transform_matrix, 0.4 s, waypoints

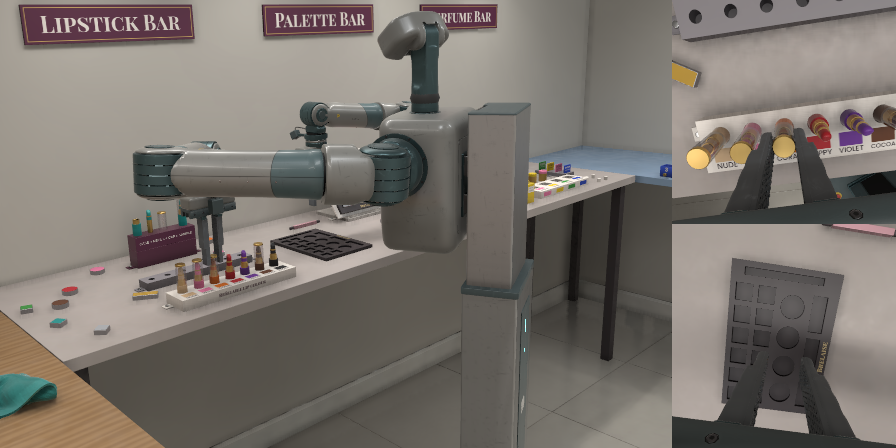R 484 -347 138, 0 0 -100, -43 -90 0, 36. L 567 119 91, 0 0 -100, -42 -91 0, 24. Base. Camera -384 1532 622, 38 -89 -26, -92 -39 -3
right matrix: 0.902 -0.432 -0.005 0.484 -0.432 -0.902 0.003 -0.347 -0.006 -0.001 -1.000 0.138; gripper: 0.036
left matrix: 0.905 -0.424 0.003 0.567 -0.424 -0.905 0.000 0.119 0.003 -0.001 -1.000 0.091; gripper: 0.024
base: 0.000 0.000 0.000

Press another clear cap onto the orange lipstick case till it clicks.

right matrix: 0.854 -0.521 -0.006 0.467 -0.521 -0.854 0.004 -0.394 -0.007 -0.001 -1.000 0.134
left matrix: 0.905 -0.425 0.001 0.566 -0.425 -0.905 0.001 0.119 0.001 -0.002 -1.000 0.101; gripper: 0.036
